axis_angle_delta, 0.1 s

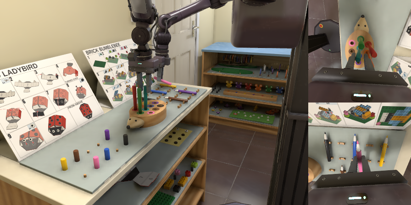R 492 -335 86, 8 7 -99, -6 -100 -8, 13. L 452 2 144, 0 0 -100, 98 -20 0, 26. Base. Camera 108 921 468, 29 -88 -36, -95 -30 -3

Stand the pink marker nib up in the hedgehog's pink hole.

right position: -0.7 2.8 1.1; rotation: 0.13 -0.92 0.37 9.5; gripper: 0.0
left position: 0.1 0.1 0.7; rotation: 0.99 -0.06 -0.09 0.1; gripper: 2.6
base: 0.0 0.0 0.0
